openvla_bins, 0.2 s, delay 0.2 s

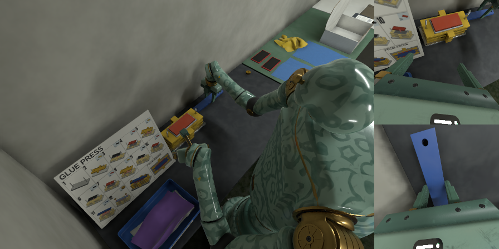R 131 -154 1324, 0 60 80, 73 55 -41, 40. L 5 104 937, -15 -1 99, 97 -22 15, 110. Base. Camera 992, 0 -60 -80

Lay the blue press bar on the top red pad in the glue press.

129 119 114 128 128 128 71 128 128 128 128 128 128 255 128 128 128
